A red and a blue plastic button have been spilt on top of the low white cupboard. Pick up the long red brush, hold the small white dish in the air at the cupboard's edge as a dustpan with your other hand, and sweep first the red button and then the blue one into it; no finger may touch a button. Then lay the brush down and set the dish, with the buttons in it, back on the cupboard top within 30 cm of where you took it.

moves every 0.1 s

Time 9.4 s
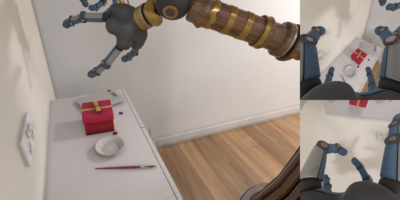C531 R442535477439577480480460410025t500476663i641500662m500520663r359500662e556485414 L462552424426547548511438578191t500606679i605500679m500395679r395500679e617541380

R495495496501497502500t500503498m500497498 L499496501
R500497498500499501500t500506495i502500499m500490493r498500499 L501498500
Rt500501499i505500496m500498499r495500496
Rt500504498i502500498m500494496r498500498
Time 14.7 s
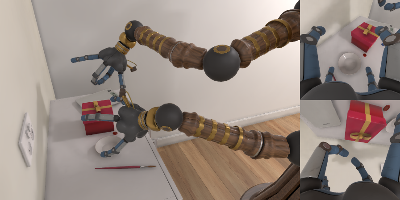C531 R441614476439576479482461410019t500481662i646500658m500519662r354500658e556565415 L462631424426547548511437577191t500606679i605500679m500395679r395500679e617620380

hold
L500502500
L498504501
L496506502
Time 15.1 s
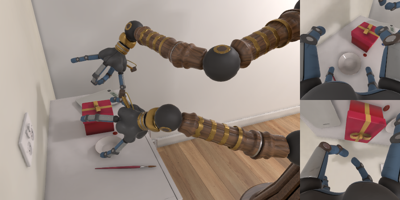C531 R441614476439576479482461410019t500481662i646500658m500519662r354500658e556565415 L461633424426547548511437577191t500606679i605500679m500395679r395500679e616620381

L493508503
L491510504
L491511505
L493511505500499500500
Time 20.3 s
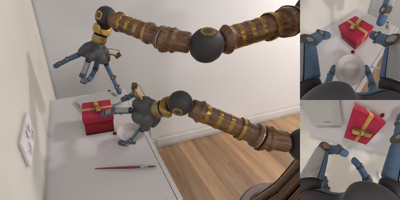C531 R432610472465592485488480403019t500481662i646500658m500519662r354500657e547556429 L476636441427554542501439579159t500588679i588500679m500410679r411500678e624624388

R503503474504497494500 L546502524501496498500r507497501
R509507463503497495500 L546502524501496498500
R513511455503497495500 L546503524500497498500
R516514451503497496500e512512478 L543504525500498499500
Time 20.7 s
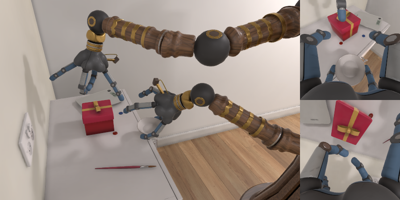C531 R436615455474596488491485401019t500481662i646500658m500519662r354500657e549556423 L495637451426555538495438578158t500588679i588500679m500411679r411500679e639632390

R517516451502498496500e514515479 L539506524500498499500m497508500r508497501
R517518453502498496500 L533509523
R518521455502498496500 L526511521500499499500m497508500
R519525456502498496500 L517513516r508496501
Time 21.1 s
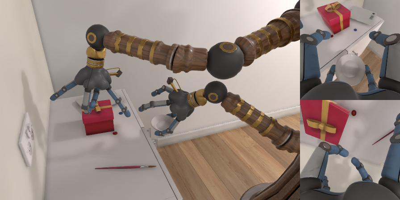C531 R443624435480597491493489401019t500481662i646500658m500519662r354500657e557562412 L508642461425556537492438578157t500588679i588500679m501412679r411501679e648637391

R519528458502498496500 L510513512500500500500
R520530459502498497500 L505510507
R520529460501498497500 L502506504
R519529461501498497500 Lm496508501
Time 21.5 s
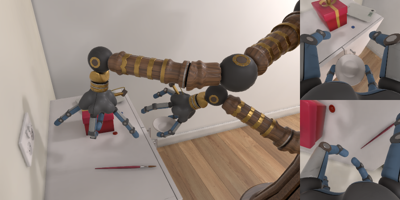C531 R452637417485599493495492400019t500481662i646500658m500519662r354500657e565569404 L509646464425556537492438578157t500588679i588500679m501412679r411501679e650637391

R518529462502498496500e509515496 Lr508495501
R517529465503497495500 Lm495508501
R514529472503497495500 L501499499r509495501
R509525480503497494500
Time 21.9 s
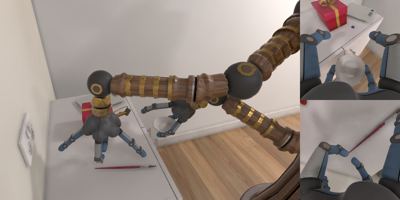C531 R458651403493600497499497400019t500481662i646500658m500519662r354500657e568574402 L509646464425556537492438578157t500588679i588500679m501411679r411500679e650638391

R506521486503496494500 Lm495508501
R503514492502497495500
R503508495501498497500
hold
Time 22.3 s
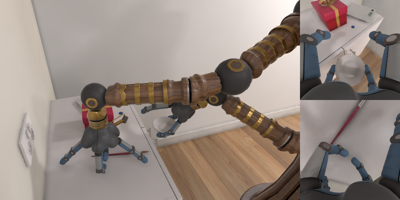C531 R459657400500600500503500400019t500481662i646500658m500519662r354500657e564573407 L509646464425556537492438578158t500588679i588500679m501411679r411500679e650638391

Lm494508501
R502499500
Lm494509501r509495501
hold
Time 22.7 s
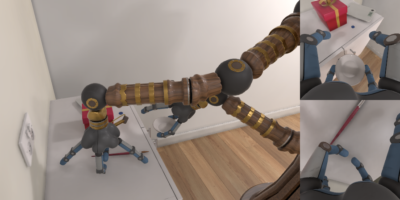C531 R459657400499600500503500400019t500481662i646500658m500519662r354500657e564574407 L509646464425556537492438578158t500588679i588500679m500411679r411501679e650638391

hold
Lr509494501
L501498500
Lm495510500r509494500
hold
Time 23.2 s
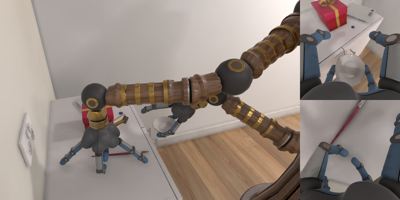C531 R459657400499600500503500400019t500481662i646500658m500519662r354500657e564574407 L509646464425556537492438578158t500588679i588500679m500411679r411500679e650637391

Lr510494500
hold
R501498501 Lm495510501
R500498504
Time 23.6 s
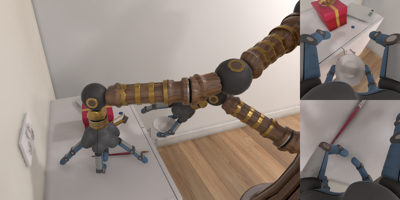C531 R459657401499600500503500400019t500481662i646500658m500519662r354500657e564574407 L509646464425556537492438578158t500588679i588500679m500411678r411500678e650637391

R497498510500499500500
R494499517500498500500 Lm494511501
R492499522500497500500 Lr510494501
R492499525500496500500
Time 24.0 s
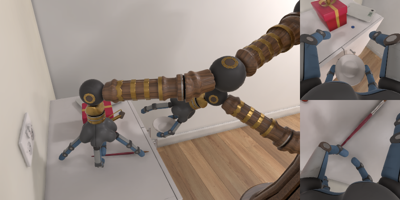C531 R455657409500600500507500400019t500481662i646500658m500519662r354500657e560573412 L509646464425556537492438578158t500588679i588500679m500411679r411500679e650637391

R492501523500497500500
R494503518500498501500
R497505512 Lm494511501
R500508506501499500500 Lr511494501
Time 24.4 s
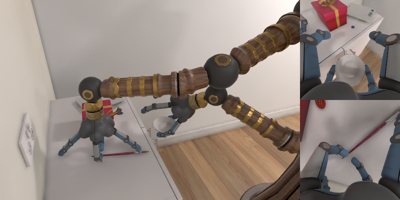C531 R452660416499600500510500400019t500481662i646500658m500519662r354500657e557573417 L509646464425556537492438578157t500588679i588500679m500411679r411500679e650638391

R501508502
R502507500
R502504500
R502502499
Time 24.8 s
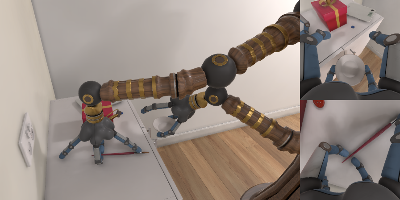C531 R452663416500600501510501401019t500481662i647500656m500519662r354500657e556574420 L509646464425556537492438578157t500588679i588500679m500411679r411500679e650638391

R502501500i499500501
hold
Ri498500502m500501501
Rt500499501 Lr512494502
hold
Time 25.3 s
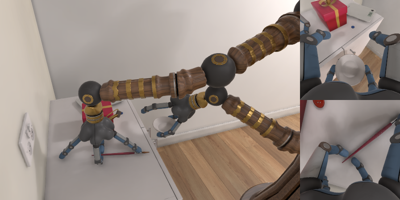C531 R452663416500600501510501401019t500481662i647500656m500519662r354500657e556574420 L509646464425556537492438578157t500588679i588500679m500411679r411500679e650637391

Ri497500502
Ri497500503 Lm493512502r512494501
Rm500501502
Lm493512501
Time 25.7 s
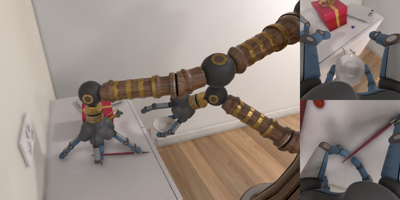C531 R452663416500600501510501401019t500481662i647500657m500519662r354500657e556574420 L509646464425556537492438578158t500588679i588500679m500411679r411500679e650637391

Rt500501501i498500502m500499501 Lr512494500
Rt500504501i499500501m500496501
Rt500505500m500495500 Lr512493500
Rt500505500m500495500 Lm493512500
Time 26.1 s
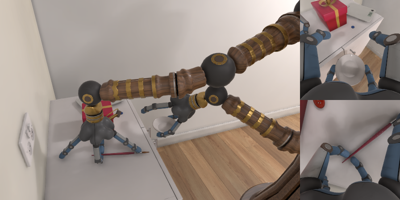C531 R452663416500600501510501401011t500485663i647500657m500515663r354500657e556574420 L509646464425556537492438578158t500588679i588500679m500411679r412500679e650637391

R502501499t500505500m500495500
Rt500505500m500496500
Rt500504500m500496500
Rt500504500m500496500
Rt500500499m500499499r501500501
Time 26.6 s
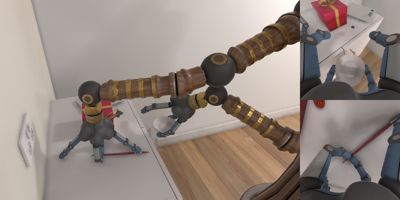C531 R452663416500600501510501401001t500490663i647500657m500511663r354500657e556574421 L509646464425556537492438578157t500588679i588500679m500411679r412500679e650637391

Rt500501498i495500504m500497497r506500505
Ri492500507r507500506
Rt500503499m500496498r508500506 Lm493513500
Rr508500506
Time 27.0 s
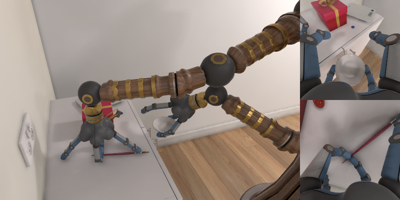C531 R452663416501600501510501401000t500490662i646500658m500510662r359500662e555574421 L509646464425556537492438578157t500588679i588500679m500411679r412500679e650637391

R502501499
Ri491500507r508500506 Lr512492500
hold
Lm492512501
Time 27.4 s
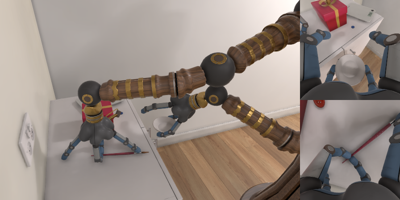C531 R452662416500600501510501401000t500491663i645500658m499510663r362500664e555574421 L509646464425556537492438578157t500588679i588500679m500412679r411500679e650637391

Ri492500506r508500506
hold
Ri501500499m501496497r499500500
Rr498500499
Ri501500499
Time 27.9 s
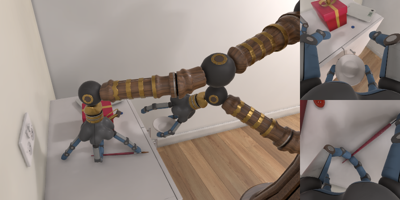C531 R452663416500600501510501401000t500491663i647500656m500510662r361500664e556574420 L509646464425556537492438578157t500588679i588500679m500411679r411500678e650637391

Ri501500499r499500499
Ri501500499m500497498r499500499
Ri501500499
Ri501500499m500498499 Lr513492501
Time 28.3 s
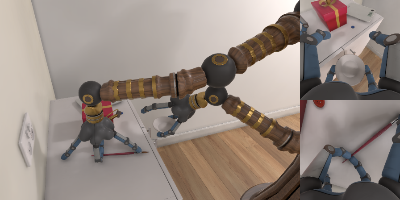C531 R452663416500600501510501401000t500491662i648500655m500510662r361500664e556574420 L509646464425556537492438578157t500588679i588500679m500411679r411500678e650637391

hold
hold
hold
R503500500
R503498500m500499499
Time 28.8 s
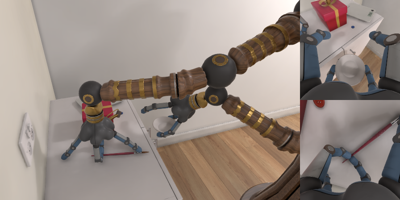C531 R452663416499600500510501401000t500491662i649500654m500510662r361500664e556574420 L509646464425556537492438578157t500588679i588500679m500411679r411500679e650637391

R503495499
R503492499500499500500 L501498500
R503490497500496500500m500498499r499500499 L500499502
R504490496500492500500 L499500504500500499500m492513501
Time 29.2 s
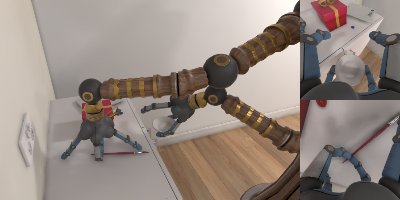C531 R453660415499600500515500401000t500491662i649500654m500511663r363500666e557574418 L509646465426556537492438578157t500588679i588500679m500411679r411500679e650637391

R505491494500488500500 L498501506
R506492491500485500500 L497501507499500499500
R506493490500483500500 L497502507499501498500
R507493491500482500500 L497501508499501498500
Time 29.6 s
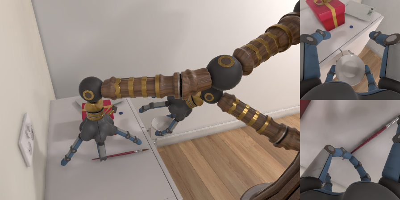C531 R454657412500600500538500407000t500492662i649500654m500510662r365500666e559573414 L507647468427558537491439579157t500588679i588500679m500411679r411500679e647635394

R507493490500481500500r498500499 L496501508499500498500r514492502
R507493490500481500500e502502499 L496502509
R506494493500486501500 L497501506500500499500
R504497497500493501500r499500499 Lm491513501r514492501
